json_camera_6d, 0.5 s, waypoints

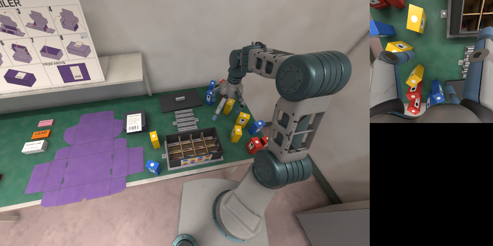R 213 -95 781, 0 57 82, -80 -49 34, 115, tips 0 -65 157, 124 0 138, 0 69 158, -124 0 138. Base. Head 6 56. Camera 743, 0 -56 -83
{"arm": {"position": [0.213, -0.095, 0.781], "rotation": [-0.596, 0.660, -0.458, -0.803, -0.490, 0.338], "gripper": 0.115, "thumb": [0.000, -0.065, 0.157], "index": [0.124, 0.000, 0.138], "middle": [0.000, 0.069, 0.158], "ring": [-0.124, 0.000, 0.138]}, "base": [0.000, 0.000, 0.000], "head": [0.113, 0.976]}

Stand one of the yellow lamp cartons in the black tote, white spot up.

{"arm": {"position": [0.261, -0.139, 0.840], "rotation": [-0.610, 0.655, -0.446, -0.792, -0.507, 0.339], "gripper": 0.072, "thumb": [0.000, -0.042, 0.157], "index": [0.124, 0.000, 0.138], "middle": [0.000, 0.047, 0.158], "ring": [-0.123, 0.000, 0.138]}, "base": [0.000, 0.000, -0.001], "head": [0.110, 0.974]}
